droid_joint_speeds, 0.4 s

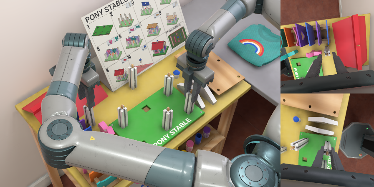R joints 83 28 -89 124 -97 91 10, 461 -69 830, 0 0 -100, -100 6 0, 24. L joints 92 36 -94 85 92 -88 -43, 684 228 873, 0 0 -100, 100 -4 0, 41. Torso joints 617. Base. Camera -26 666 1908, 45 -44 -78, -70 -71 0

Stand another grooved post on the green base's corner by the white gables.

[-0.01, 0.00, -0.01, -0.01, -0.02, 0.00, -0.01, 0.99, 0.00, 0.00, 0.00, -0.01, 0.00, 0.00, 0.00, 0.68, 0.000, 0.000, 0.000, 0.000]
